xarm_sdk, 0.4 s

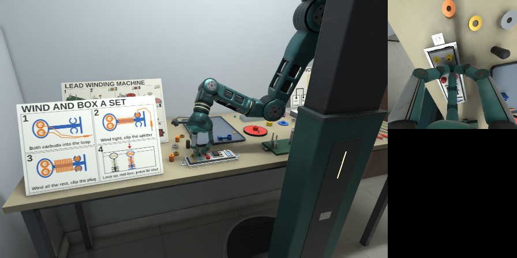R 98 392 41, 0 0 -100, 75 -66 0, 13, tips 0 -16 152, 12 7 152, -12 7 152. Base. Camera -636 615 468, 88 -24 -40, -26 -97 1
arm.set_servo_cartesian([98.3, 391.5, 41.3, 179.8, -0.2, 48.7])
arm.set_gripper_position(74)
arm.move_thumb(0.0, -15.7, 152.2)
arm.move_index(12.5, 7.2, 152.2)
arm.move_middle(-12.2, 7.1, 152.1)
base.move(0.0, 0.0, 0.0)

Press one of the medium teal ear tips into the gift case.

arm.set_servo_cartesian([98.5, 393.3, 49.4, 179.8, -0.2, 48.7])
arm.move_thumb(0.0, -13.3, 152.2)
arm.move_index(11.5, 6.8, 152.2)
arm.move_middle(-11.5, 6.8, 152.0)
